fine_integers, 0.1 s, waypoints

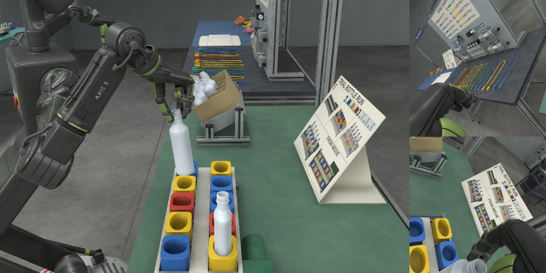R 231 -499 320, 10 -6 -99, 96 27 8, 15, tips 15 31 124, 24 60 126, 6 61 125, -10 43 56, -22 42 51. L 372 413 337, 30 10 -95, -89 -32 -32, 96, tips 15 12 123, 21 -106 124, 4 -106 125, -13 -107 122, -28 -104 102. Base. Camera -144 -1337 654, 43 81 -39, 88 -48 -2
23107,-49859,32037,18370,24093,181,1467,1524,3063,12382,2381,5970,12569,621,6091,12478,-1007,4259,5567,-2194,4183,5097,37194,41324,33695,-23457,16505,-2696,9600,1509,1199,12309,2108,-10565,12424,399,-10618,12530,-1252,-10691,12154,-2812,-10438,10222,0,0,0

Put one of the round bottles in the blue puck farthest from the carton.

20610,-54624,31214,18560,24374,22,50,1730,5176,11640,2152,4767,12148,546,5215,12116,-1020,4282,5544,-2135,4140,5138,37273,41336,33680,-23471,16510,-2682,9600,1509,1199,12309,2108,-10564,12424,399,-10618,12530,-1252,-10690,12154,-2812,-10437,10222,-6,-7,1
